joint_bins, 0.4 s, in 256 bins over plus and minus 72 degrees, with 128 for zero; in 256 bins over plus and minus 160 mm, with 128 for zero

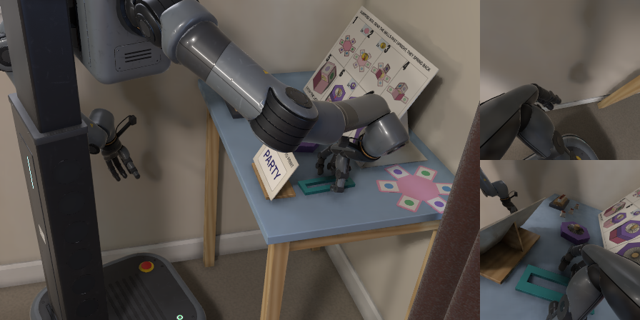R joints 18 70 -38 93 108 -66 -55, 437 -329 791, -32 5 -95, 36 93 -7, 34, tips 17 12 111, 27 81 112, 6 44 75, -13 40 67. L joints -45 12 -21 82 -30 -25 134, 169 255 527, 31 -49 -81, -7 -87 50, 96, tips 17 13 122, 29 -106 123, 6 -107 125, -18 -107 121. Torso joints 681. Camera -363 -1131 1609, 46 68 -57, 85 -53 5

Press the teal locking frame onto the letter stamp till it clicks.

128 126 127 125 127 128 127 90 128 128 128 128 128 128 128 128 128 128 128 128 128 128 128 128 128 128 128 255 128 128 128 128 128 128 128 128 128 128 128 128 128
